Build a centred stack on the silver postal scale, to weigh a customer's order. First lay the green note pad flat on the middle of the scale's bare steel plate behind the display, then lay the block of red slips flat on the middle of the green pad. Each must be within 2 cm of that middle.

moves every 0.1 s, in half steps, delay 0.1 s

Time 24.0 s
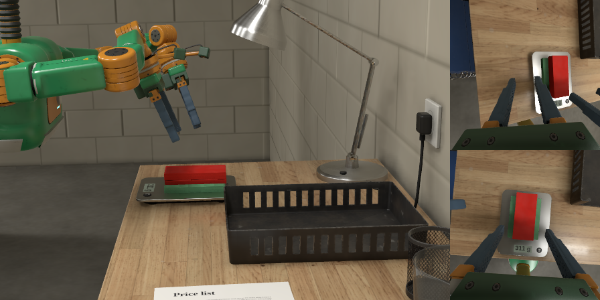C515 R471590638538592499498500400080e446545589 L482595675533588466501463407036e422562720

hold
hold
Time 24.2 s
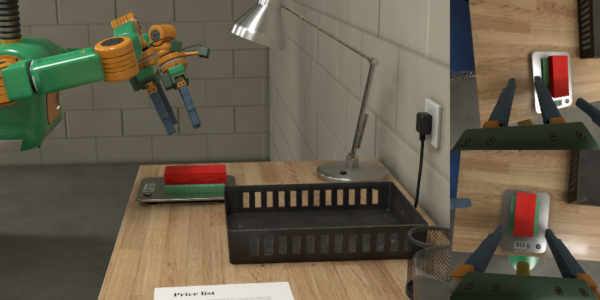C515 R470588639538592499498500400080e446543589 L482595675533588466501463407036e422562720

hold
hold
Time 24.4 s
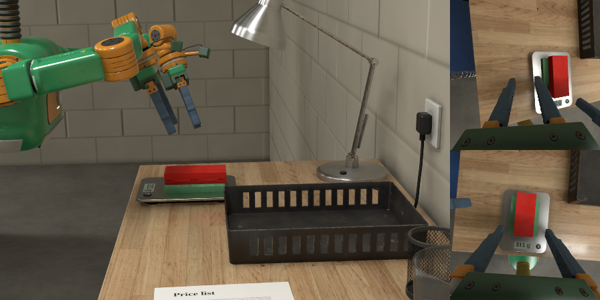C515 R470588639538593499498500400080e446543589 L482596675533588466501463407036e422562720

hold
hold
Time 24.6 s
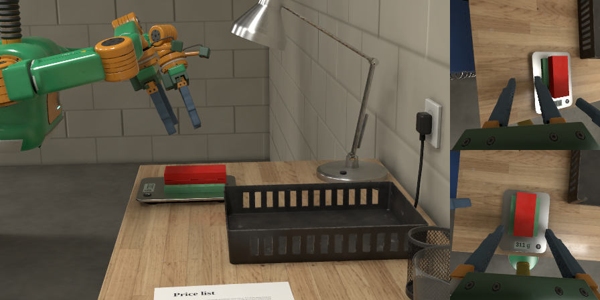C515 R470588639538593499498500400080e446543589 L482595675533588466501463407036e422562720

hold
hold
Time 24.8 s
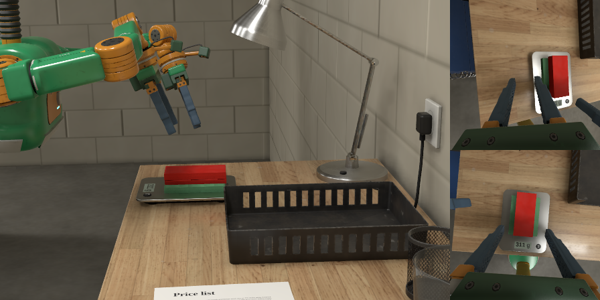C515 R470588639538593499498500400080e446543589 L482595675533588466501463407036e422562720

hold
hold
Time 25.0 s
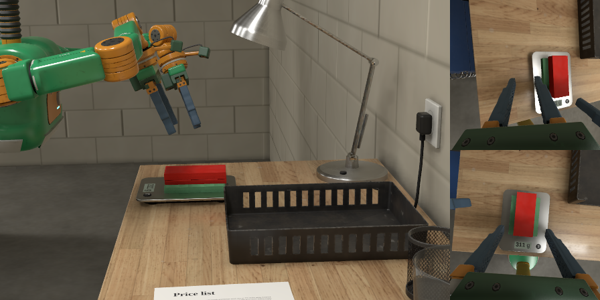C515 R470588639538593499498500400080e446543589 L482595675533588466501463407036e422562720

hold
hold
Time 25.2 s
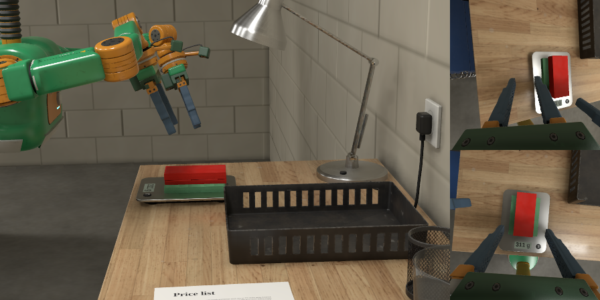C515 R470588639538593499498500400080e446543589 L482595675533588466501463407036e422562720

done
